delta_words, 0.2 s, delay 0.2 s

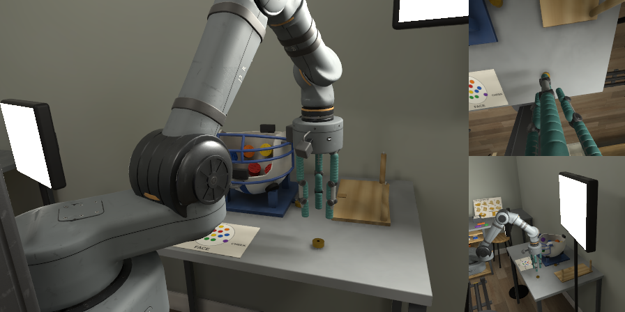R 160 342 704, 0 100 0, 97 0 23, 42. Base. Camera 437, -2 29 96, 100 7 0

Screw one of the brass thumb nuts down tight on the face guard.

R right 1 down 30 ccw 9
